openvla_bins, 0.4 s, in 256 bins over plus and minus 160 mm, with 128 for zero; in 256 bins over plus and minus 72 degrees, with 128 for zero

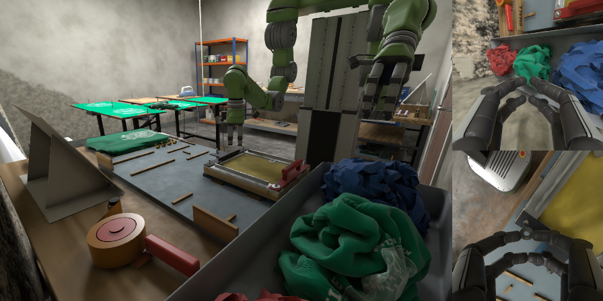R 36 -22 876, 1 94 33, -6 33 -94, 14, tips 18 -16 131, 18 14 130, -18 7 127, -18 -7 127. L 308 -82 447, -41 89 -20, 50 41 76, 3, tips 18 10 147, 18 -9 147, -18 -9 147, -18 9 147. Base. Camera 356, -1 -94 -33

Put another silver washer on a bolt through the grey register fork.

128 129 128 128 128 128 0 128 128 128 128 128 128 128 128 128 128 128 128 128 128 128 128 128 128 7 128 128 128 128 128 128 128 128 128 128 128 128 128 128 128
